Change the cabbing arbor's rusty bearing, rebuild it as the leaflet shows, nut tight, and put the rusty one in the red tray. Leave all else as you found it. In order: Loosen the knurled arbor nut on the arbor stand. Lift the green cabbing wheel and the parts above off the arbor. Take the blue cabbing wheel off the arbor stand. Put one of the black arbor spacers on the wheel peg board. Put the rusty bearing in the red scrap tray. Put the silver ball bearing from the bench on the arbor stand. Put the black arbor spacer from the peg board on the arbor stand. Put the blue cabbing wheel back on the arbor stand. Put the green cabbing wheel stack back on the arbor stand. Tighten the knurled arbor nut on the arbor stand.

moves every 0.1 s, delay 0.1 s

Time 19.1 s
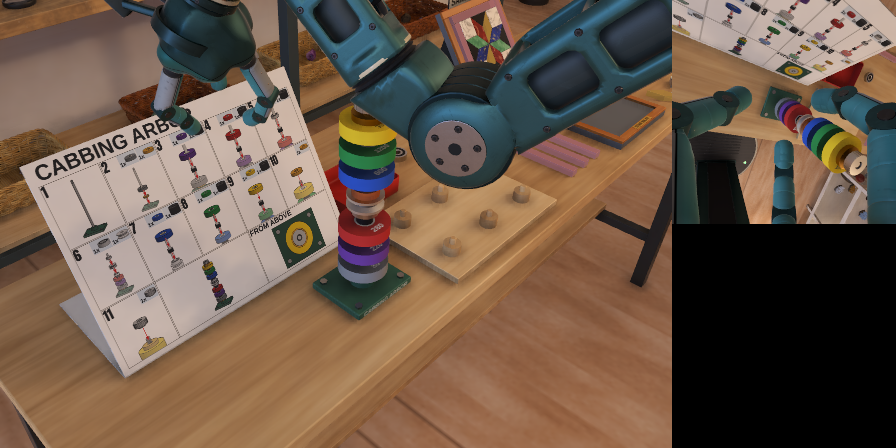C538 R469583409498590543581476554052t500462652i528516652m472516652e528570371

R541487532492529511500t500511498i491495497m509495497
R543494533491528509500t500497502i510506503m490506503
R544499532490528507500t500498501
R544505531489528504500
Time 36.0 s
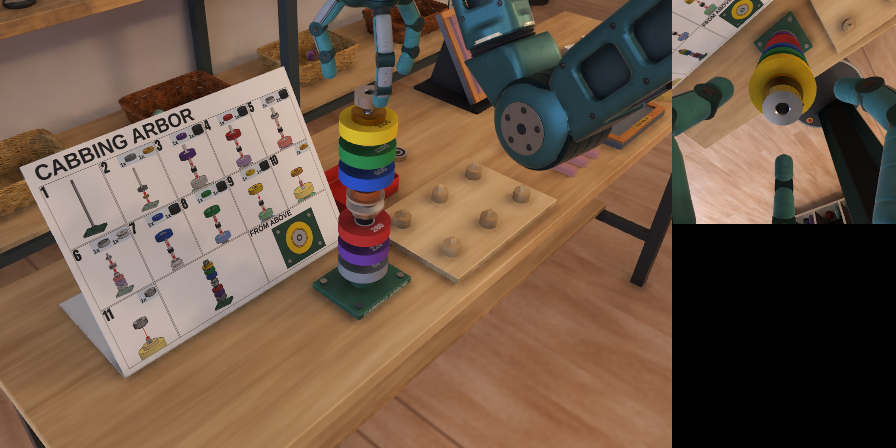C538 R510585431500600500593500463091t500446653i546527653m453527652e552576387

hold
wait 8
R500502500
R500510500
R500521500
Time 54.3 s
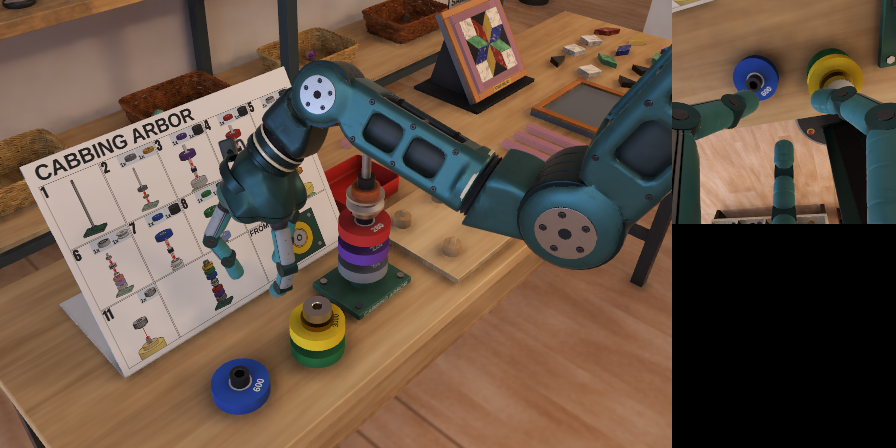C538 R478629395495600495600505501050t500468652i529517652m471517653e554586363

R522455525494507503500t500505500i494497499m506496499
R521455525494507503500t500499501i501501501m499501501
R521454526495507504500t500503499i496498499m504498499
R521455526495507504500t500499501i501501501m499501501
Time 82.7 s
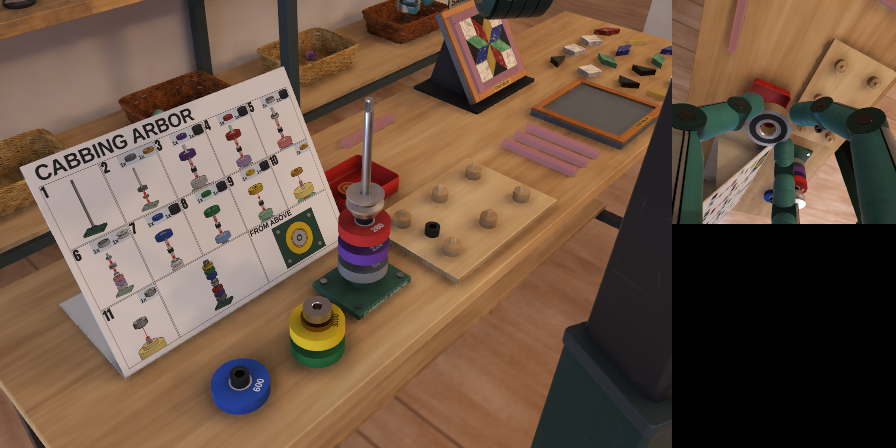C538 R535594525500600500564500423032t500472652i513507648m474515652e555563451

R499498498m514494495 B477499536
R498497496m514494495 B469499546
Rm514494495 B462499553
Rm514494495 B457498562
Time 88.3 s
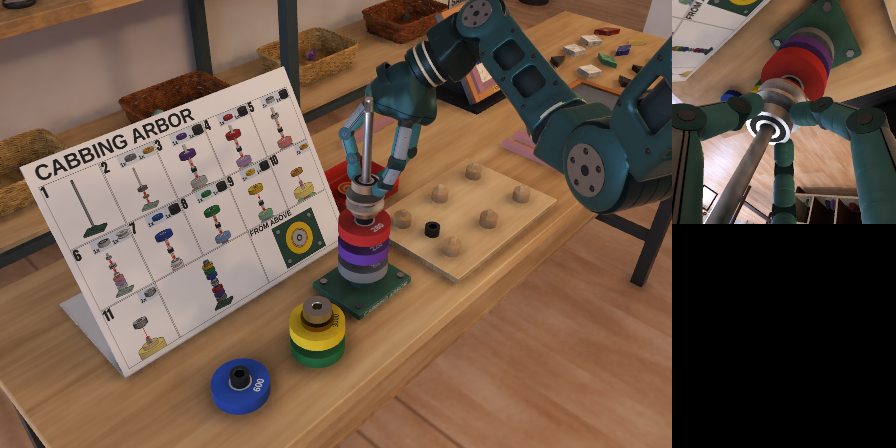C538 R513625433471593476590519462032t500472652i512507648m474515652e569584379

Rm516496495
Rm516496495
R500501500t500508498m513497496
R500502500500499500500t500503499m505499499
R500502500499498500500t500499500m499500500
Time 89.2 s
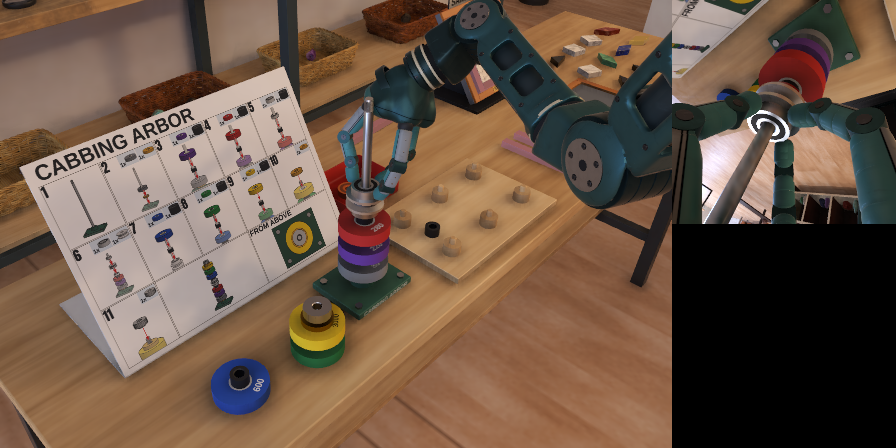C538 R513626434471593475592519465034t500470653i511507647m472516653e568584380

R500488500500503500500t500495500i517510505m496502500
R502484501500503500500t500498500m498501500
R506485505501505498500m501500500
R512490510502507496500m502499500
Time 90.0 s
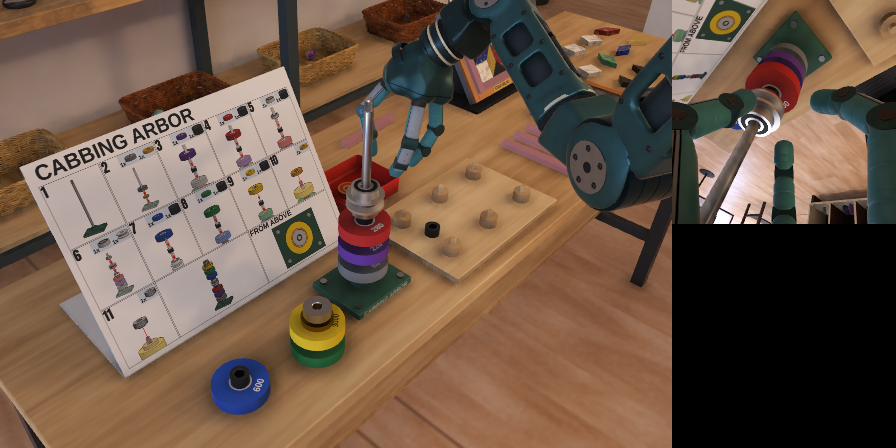C538 R521621441476596484584512447051t500466652i529517652m470517652e570584380

R524536520504514491500
R524540520504514491500
R524542520504514491500
R523542520504514491500
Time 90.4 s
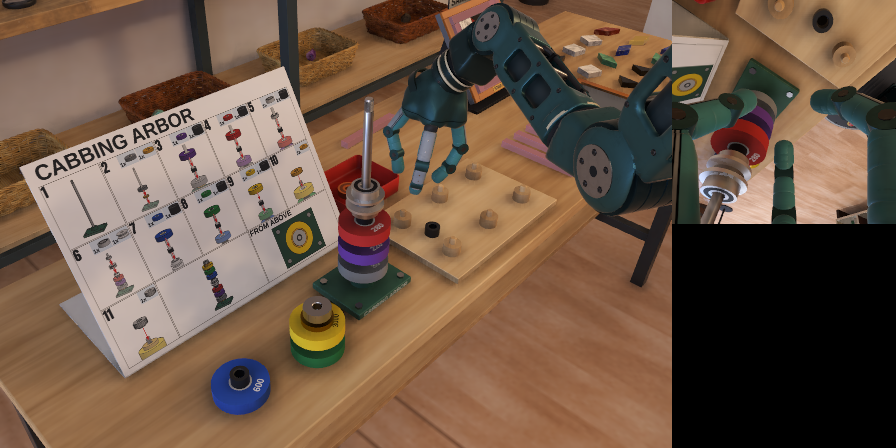C538 R532635449486599492573505432051t500466652i529517652m470517652e571585379

R523542520504513491500
R522540519504513492500
R517532516504510494500
R512522511503507495500
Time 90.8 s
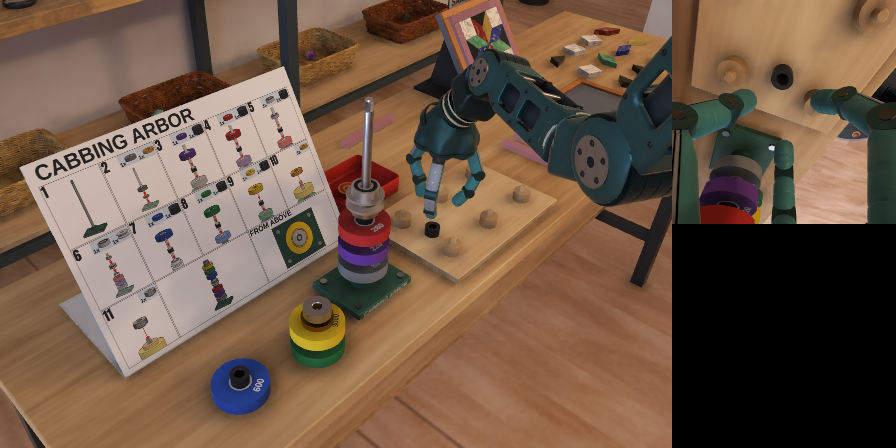C538 R541652457497600498560500420051t500466652i529517652m470517652e571584381

R506512506502504497500
R502504502
hold
hold
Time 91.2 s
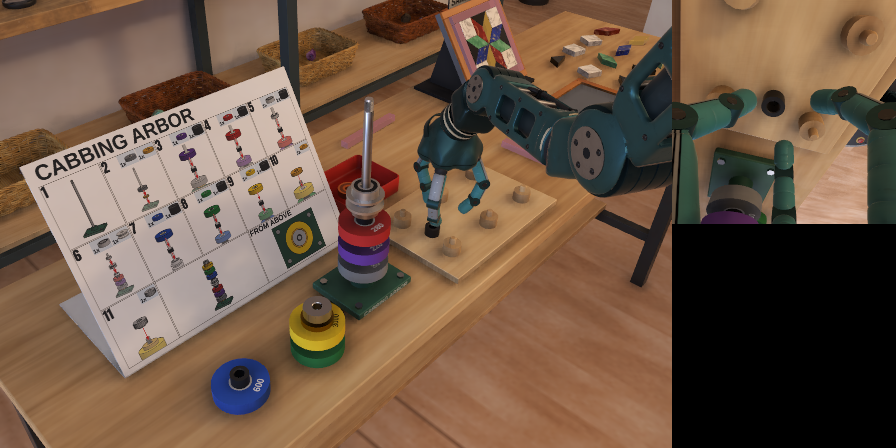C538 R544656459500600500556500417051t500466652i529517652m470517652e571583383

R499507499t500502500i499500501m501499500
R499514499t500505500i497498501m504498500
R499519499
R499518499t500502499i496498499m503498499
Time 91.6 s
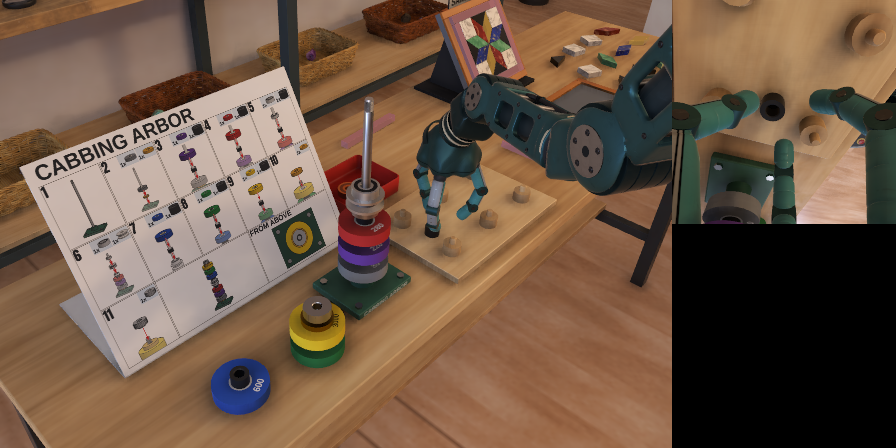C538 R543660459500600500556500417046t500469652i527516653m472516652e570582384

R500515499501500500500t500506498i492495497m508496498
R500511500t500500501i499500500m501500500
Rt500499501
R500502500
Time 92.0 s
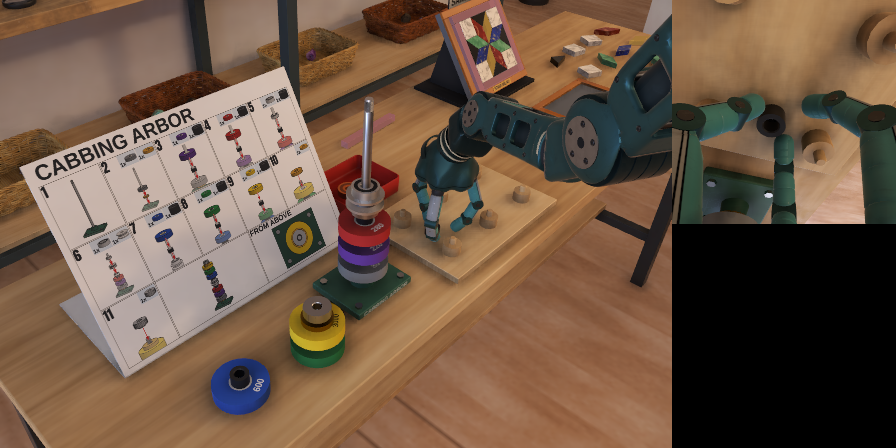C538 R543666459500600500556500417037t500472652i523513652m477513651e570581386

hold
hold
Rt500503500i498499500m501499501
Rt500508500i493496500m506496501
Rt500511500i490494500m510494500
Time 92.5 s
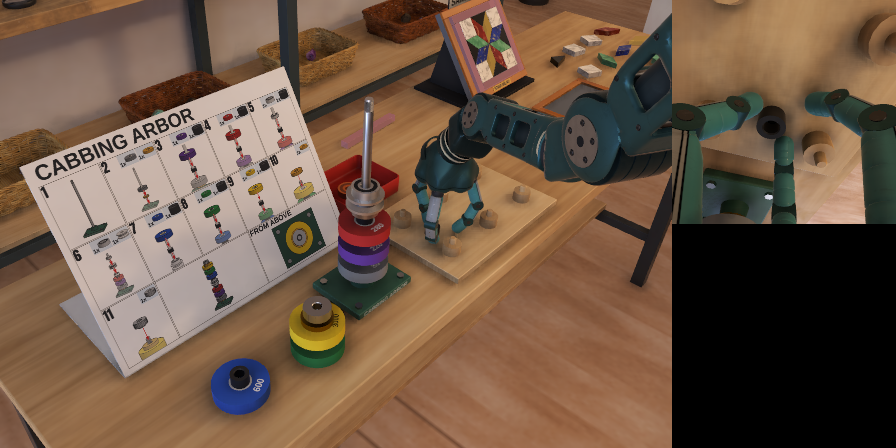C538 R543666459500600501556500417039t500473652i524514652m475514653e570581386

Rt500503499i496498498m504498498
Rt500506497i492495496m508495496
Rt500509496i490494495m511494495
R500499500
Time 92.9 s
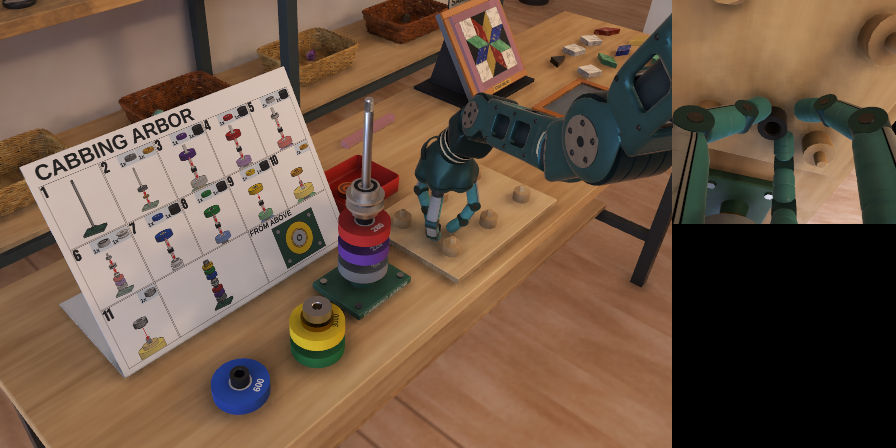C538 R543666459500600501556500417022t500479651i515508650m482510651e570581386

R500492500i495497498
R499483499
R496470497500498500500
R493459494500496500500
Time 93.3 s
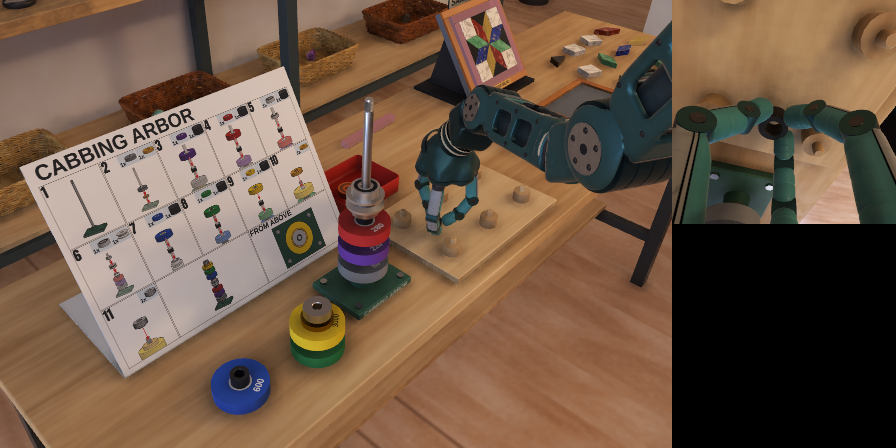C538 R543661459500600501556500417016t500480652i508505647m482510652e570582384

R490452491500493500500
R487451488499492500500
R485450487499491500500
R484450487499492500500
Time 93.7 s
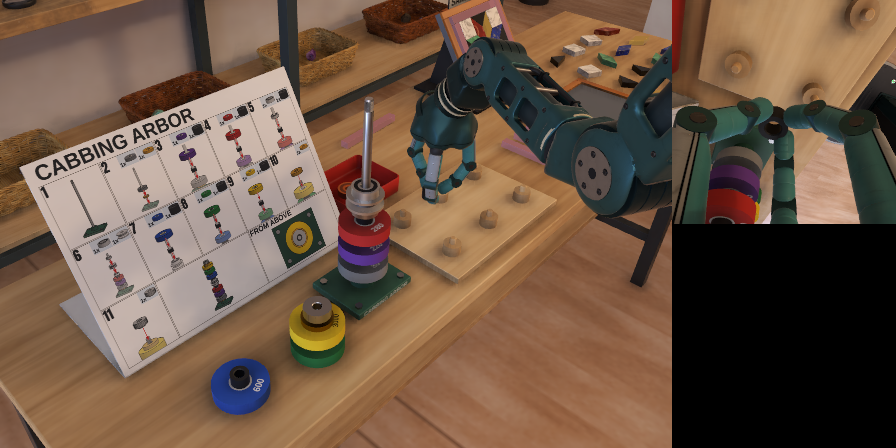C538 R539642455500600501564501423016t500480652i508505647m482510652e571585378

R484450487499492500500
R484449487499491500500
R485449487499491500500
R485449487499491500500
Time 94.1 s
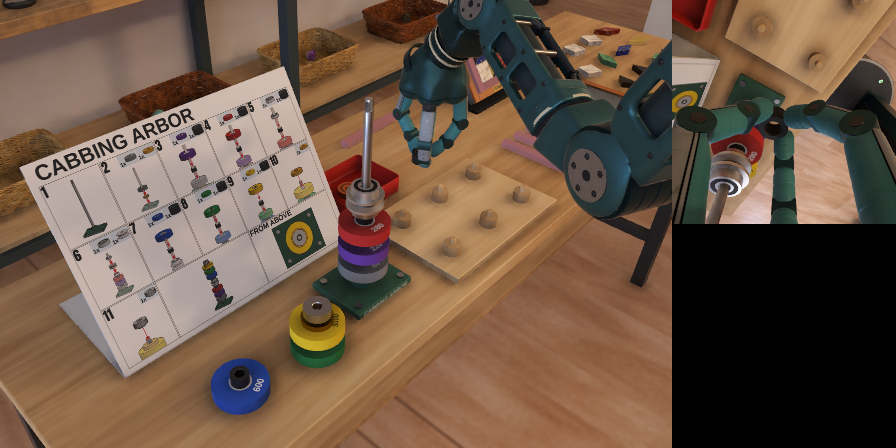C538 R532622449500600501572501431016t500480652i508505647m482510652e569585378

R484450487499491500500
R484449488499491500500
R483450487499491500500
R480453484499489500500
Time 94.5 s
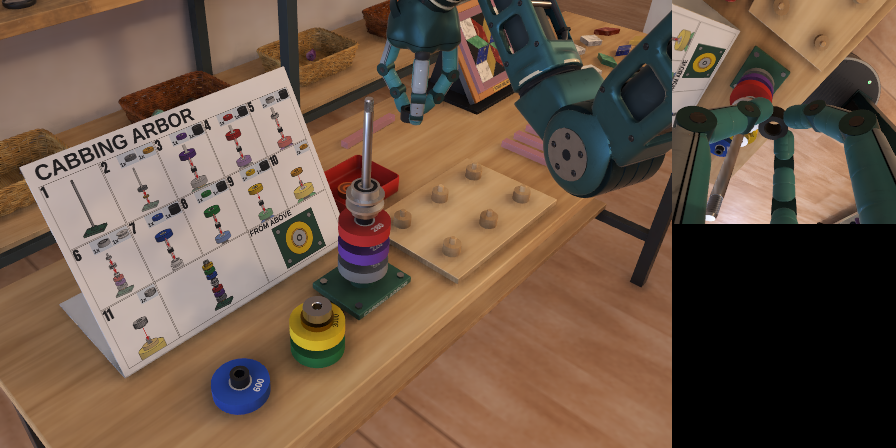C538 R526601444500600501580501440016t500480652i508505647m482510652e564582383

R475462479499486499500
R472472476499485499500
R475484478499486500500
R481493483499489500500
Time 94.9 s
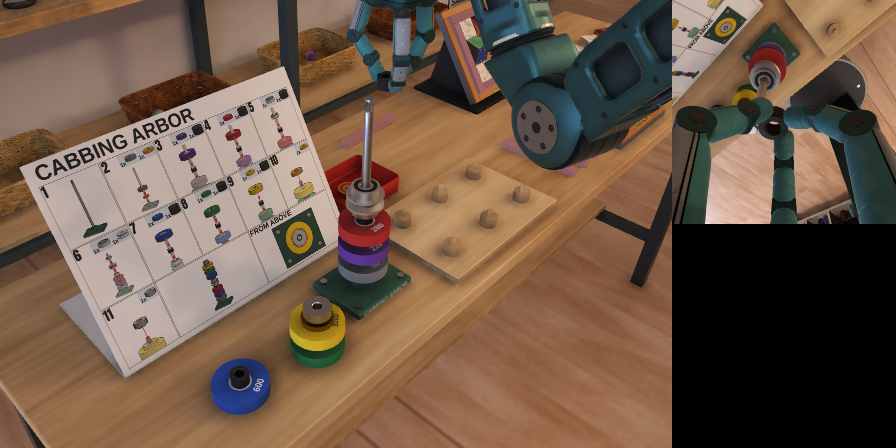C538 R516587436500600500590500457016t500480652i508505647m482510652e557577388

R489498491499494500500
R496499497
hold
hold
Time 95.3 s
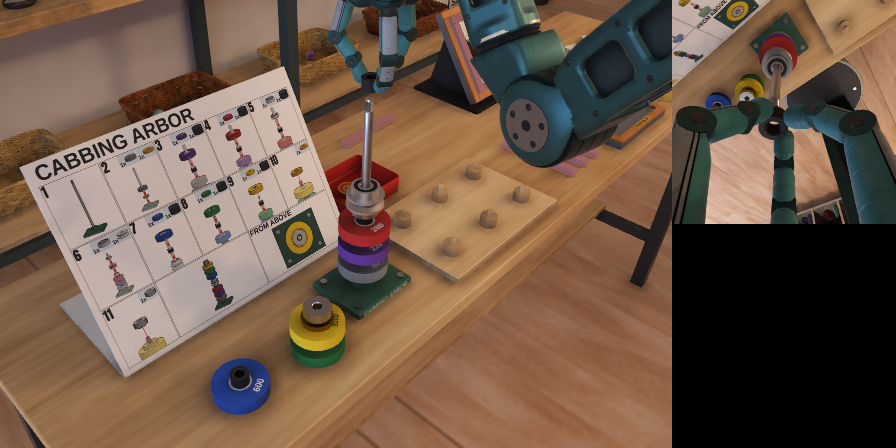C538 R512586432500600500593499464016t500480652i508505647m482510652e554576388

R500506500500500501500
R499511500
R499512500500499501500
R499510500
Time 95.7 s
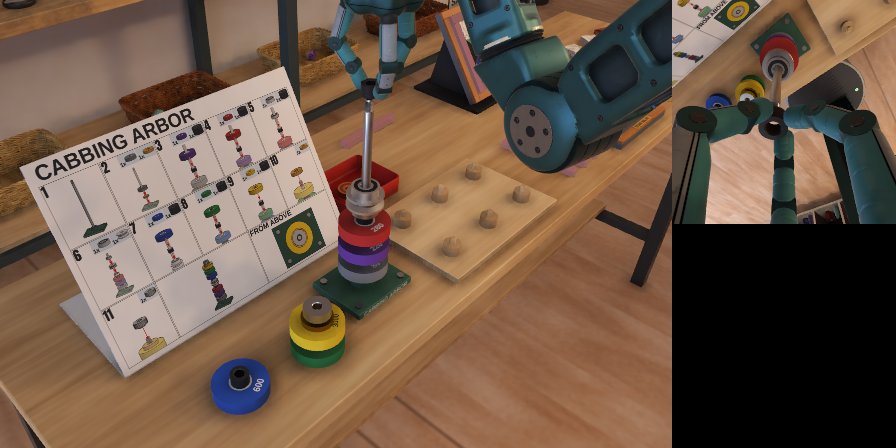C538 R512589432500600500593500464016t500480652i508505647m482510652e555577387

R500511500
R500513501500501501500
R501518501497501504500
R502523501494500507500
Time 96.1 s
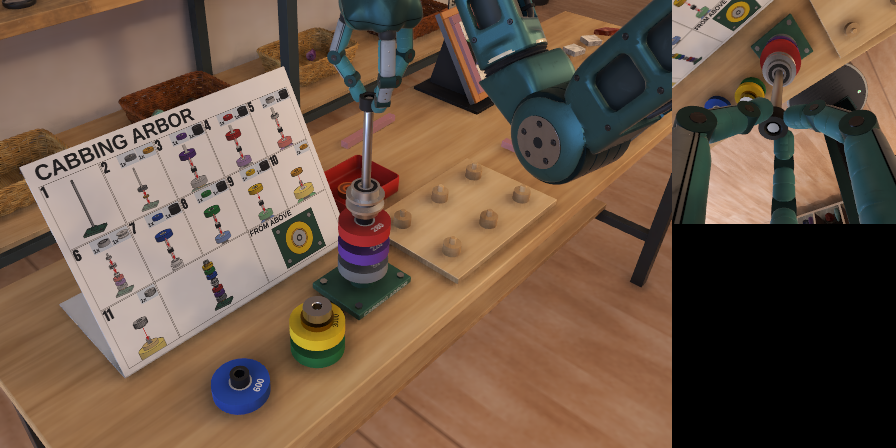C538 R512594432498600499593501464016t500481652i508505647m482510652e556578384

R502527502491499511500
R502528502490500513500
R502528502489500514500
R502529502489500513500
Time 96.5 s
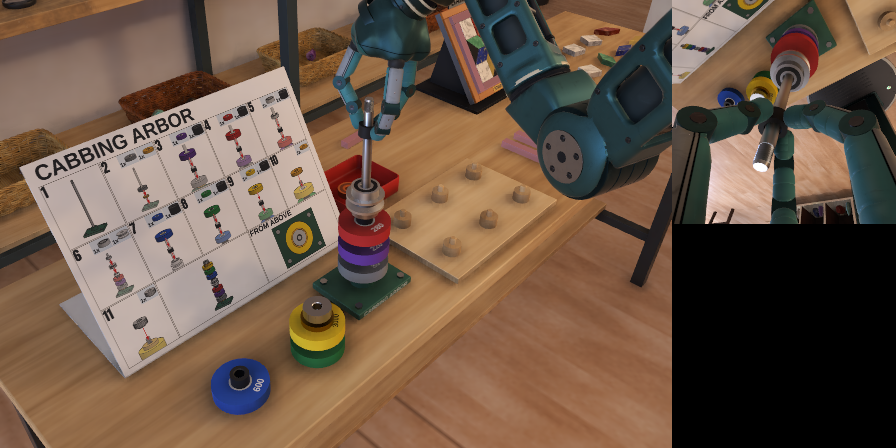C538 R512604432483598487592511463016t500481652i508504647m482510652e563582382

R502530502490500512500
R501531502492501510500
R501528501495500507500
R500524501
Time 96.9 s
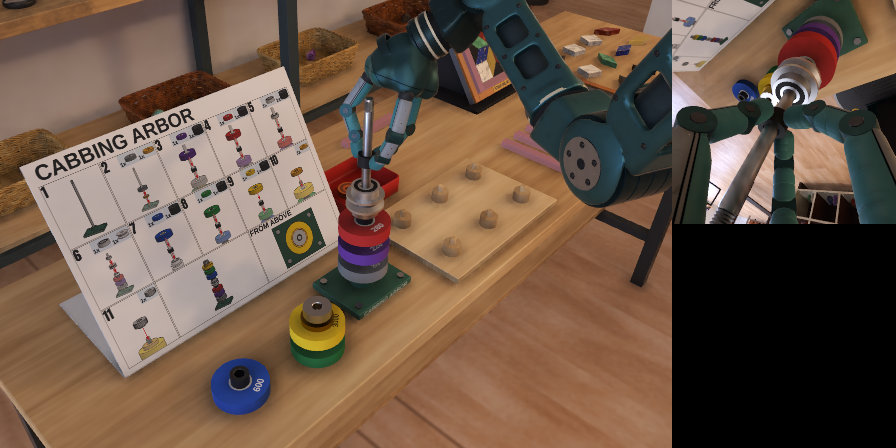C538 R512616433468591474590521461016t500481651i508504647m482511652e568583381

R500518501
R500513500
R500506500
hold
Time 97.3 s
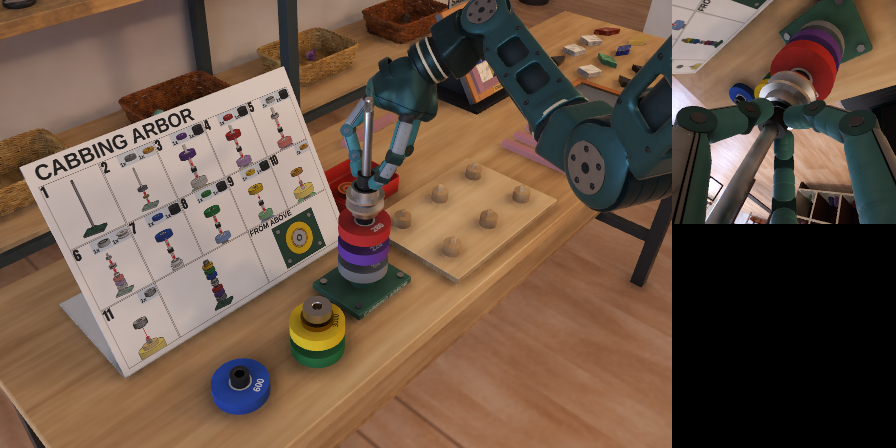C538 R512623433467590473590522461016t500481651i508504647m482511652e569584380

hold
Rt500503499m505497498
R500500501500498500500t500501500m501500500
R500500501500497500500t500499500i501501500m499500500
R499499501500497500500t500498500i502501500m499501500
R500496500500500500500t500498499i503502500m499501499
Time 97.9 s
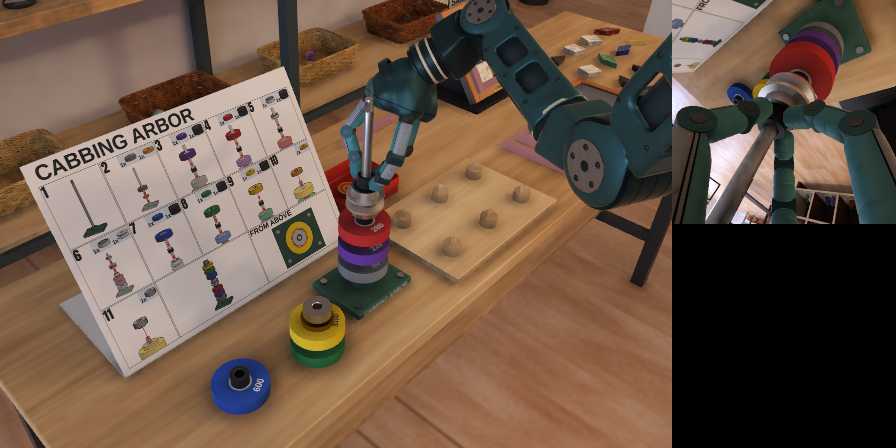C538 R512623433467590473590522463018t500480652i508504647m480511653e569584380

R500490499500503500500t500497499m498501499
R501484499t500492500i512507503m493504499
R500476499500502500500t500486501i518511504m488507500
R500464500t500483501i522513504m485508500
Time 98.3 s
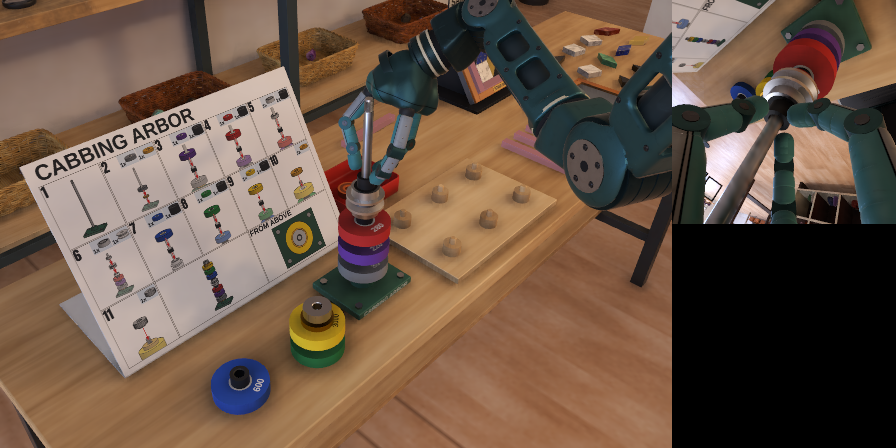C538 R512620433467590473590522462027t500475651i512507648m477513652e569584380

R500452500t500482501i521512503m485509501
R500445500t500482500i520511501m485509500
R500445500t500483500i518510500m485509500
R499452500i512507500m490506500
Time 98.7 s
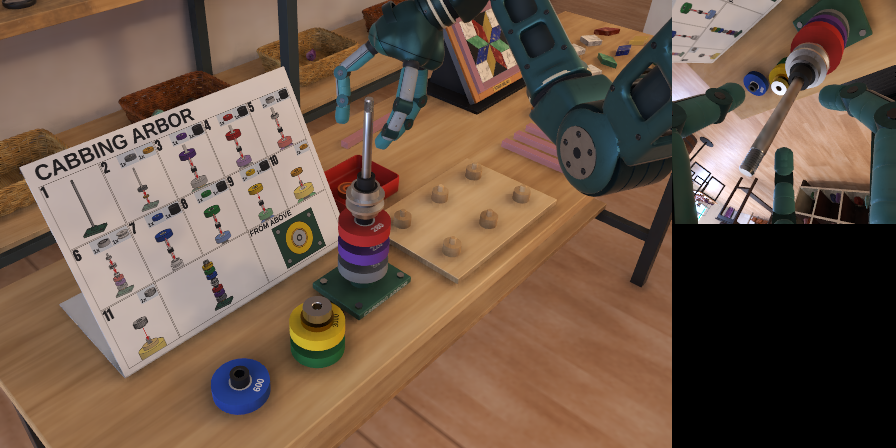C538 R512602433466591474589522461075t500453653i538522652m460523653e567581384

R496461498500499499500
R487475494501497498500
R477488490503495497500
R464499484506492496500
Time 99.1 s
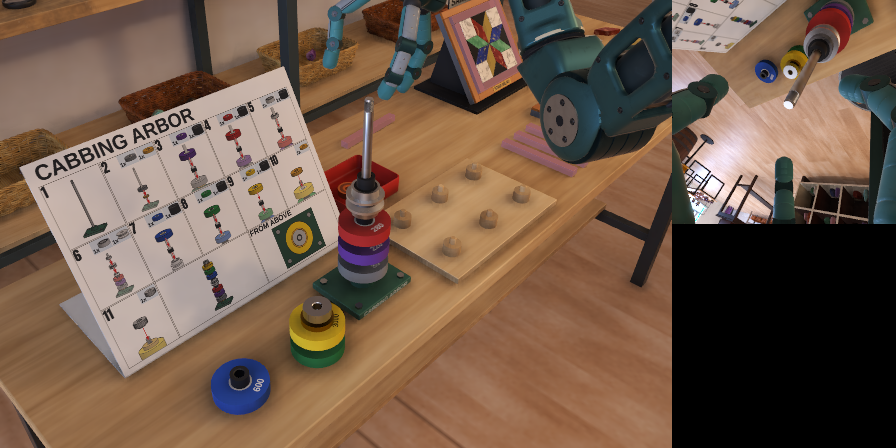C538 R510585432468591474590521462099t500442652i550529652m450529653e564577391

R457507479507491495500
R460519475507491494500
R468531474507492495500
R477541474506492496500
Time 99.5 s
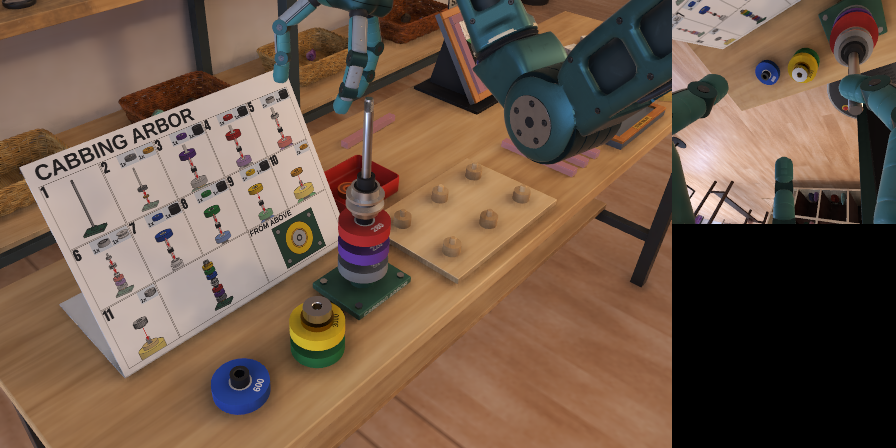C538 R495588424477595479595517475099t500442652i550529652m450529653e554576388

R484545474505493497500
R486548474505494497500
R486549473505495497500
R485549473505494497500
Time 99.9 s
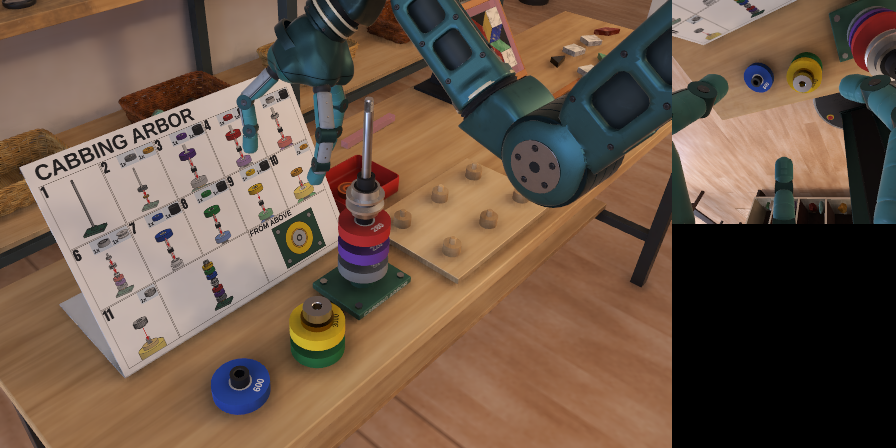C538 R487606414485598485598513486099t500442652i550529652m450529653e553581377

R485549473505494497500
R485548474505494497500
R486548474505494497500
R486548474505494497500
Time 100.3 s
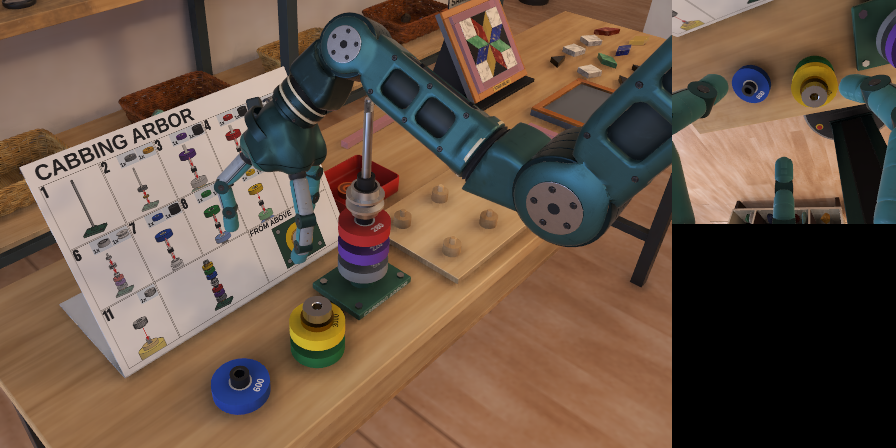C538 R481626403491599490600508495099t500442652i550529652m450529653e554584368

R486549473505494497500
R485548474505494497500
R486545475504495498500
R489536480504496498500
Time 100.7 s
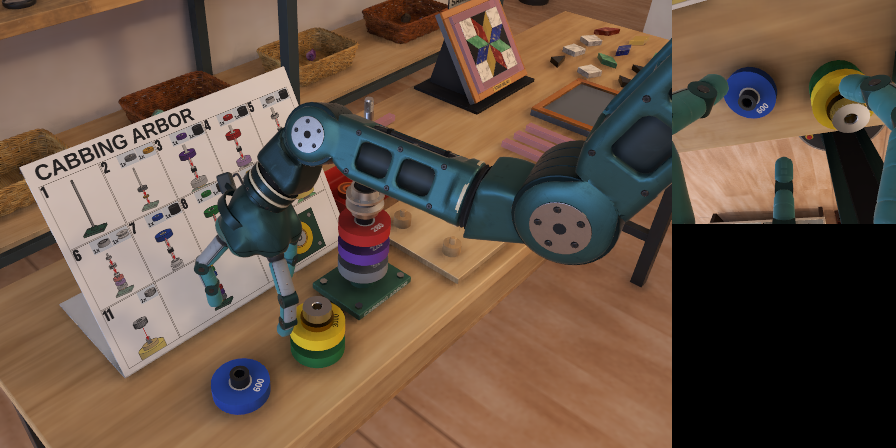C538 R475646393498600496600503504099t500442652i550529652m450529653e551585363

R493525486503497499500
R495512493
R499504498
R500500500
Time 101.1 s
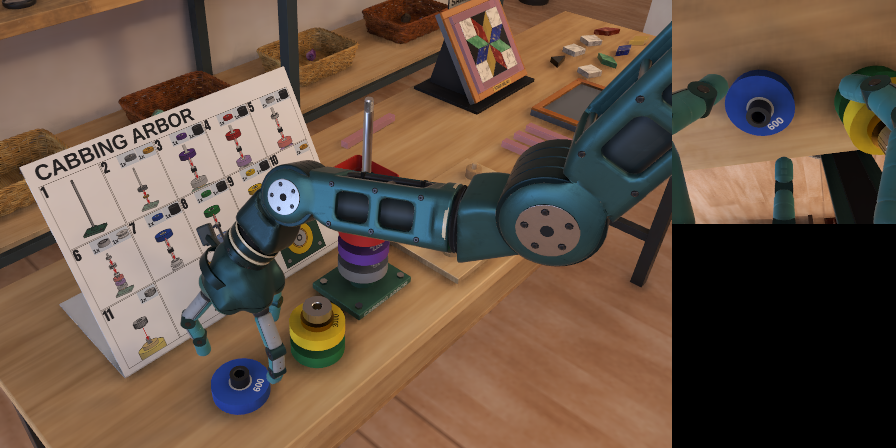C538 R472658387500600501600500509099t500442652i550529652m450529653e547583361

hold
R500501500
R500508500
R499515500499500499500
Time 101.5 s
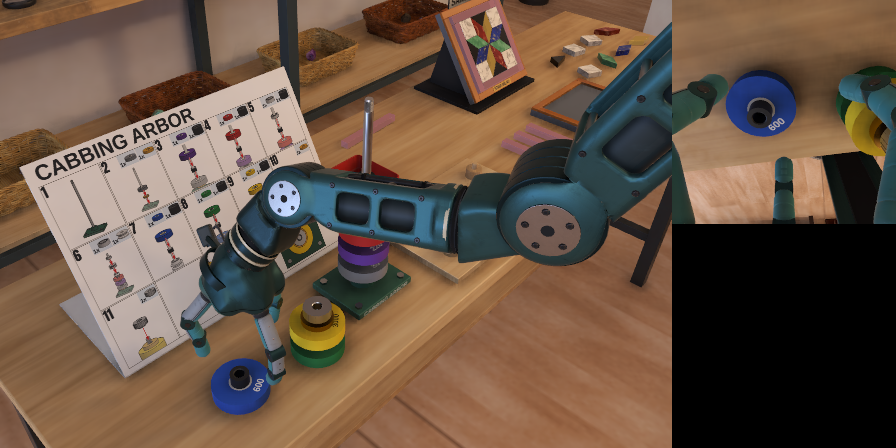C538 R472658387500600501600500509099t500442652i550529652m450529653e547583361

R499520500
R499520500
R500518500
R500512500
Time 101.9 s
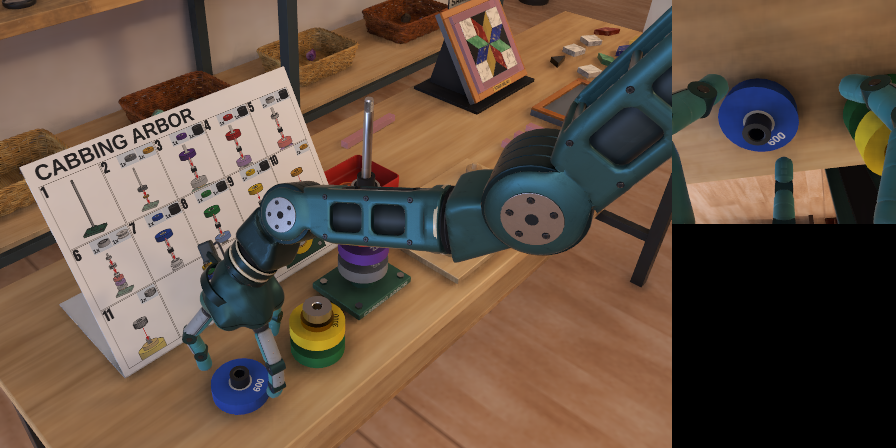C538 R471665387501600499600499509099t500442652i550529652m450529653e544581363

R500507500
hold
hold
hold
